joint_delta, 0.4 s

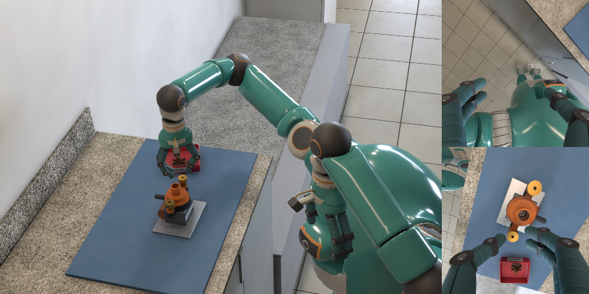R joints 59 101 -25 114 109 -102 52, 362 -395 1085, 1 0 -100, 97 -26 1, 29, tips 0 -24 145, 12 23 146, -12 23 147. L joints 139 75 -62 111 -36 115 -6, 248 177 1300, 1 0 -100, 0 -100 0, 92, tips 0 55 145, 12 -54 147, -12 -54 147. Torso joints 467. Base. Camera 763 991 2288, -28 -73 -62, -91 40 -6

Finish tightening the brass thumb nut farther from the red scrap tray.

R562432482484475450043501t500500500i500501500m500500500 L504500501499502502502501t500500500i500500500m500500500 T499 B500500500
